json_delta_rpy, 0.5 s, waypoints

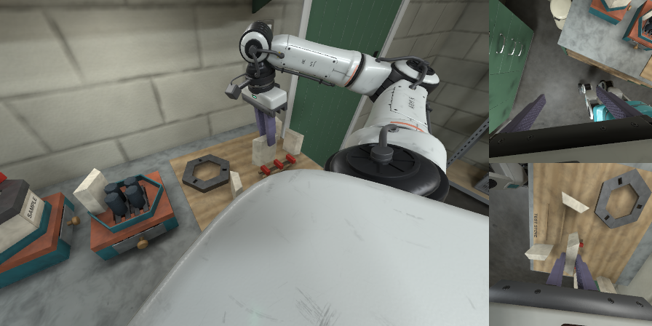R 270 -527 1032, -10 -19 -98, 88 -48 0, 25. L 347 310 1256, 0 0 -100, 0 -100 0, 128. Base. Head -62 41. Camera 109 -75 1351, 35 -66 -66, -88 -47 0

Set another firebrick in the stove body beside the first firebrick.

{"right": {"position": {"x": 94.8, "y": 101.2, "z": 19.0}, "rotation": {"roll": 0.0, "pitch": -0.1, "yaw": 34.6}, "grip": 0.11}, "left": {"position": {"x": 0.1, "y": 0.4, "z": -0.2}}}
